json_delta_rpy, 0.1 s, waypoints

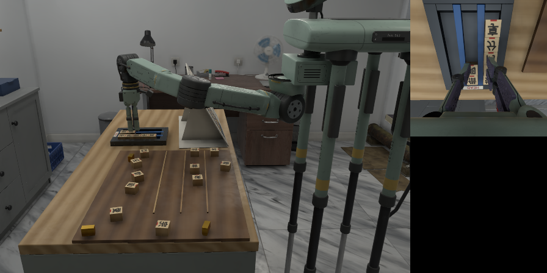R 800 -109 67, -3 2 -100, -3 100 2, 33. Base. Camera 519 1206 508, 0 -94 -35, -100 0 0

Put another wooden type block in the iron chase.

{"arm": {"position": {"x": -21.6, "y": 27.4, "z": 11.4}, "rotation": {"roll": 0.9, "pitch": 0.1, "yaw": 1.1}, "grip": 0.35}, "base": {"forward": 0.5, "left": -0.2, "turn_left": 0.0}}
